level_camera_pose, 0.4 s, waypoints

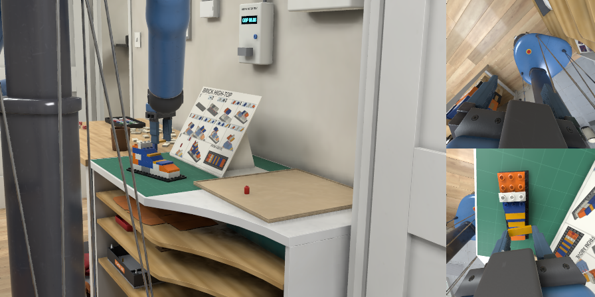R -202 329 1816, 0 100 0, 60 0 80, 47. L -517 352 1514, -2 100 -9, 93 -1 -36, 94. Base. Camera 451, 0 19 98, 100 -1 0
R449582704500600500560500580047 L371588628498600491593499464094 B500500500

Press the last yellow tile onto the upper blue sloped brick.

R440585709500600500570500571038 L371588628498600491593499465094
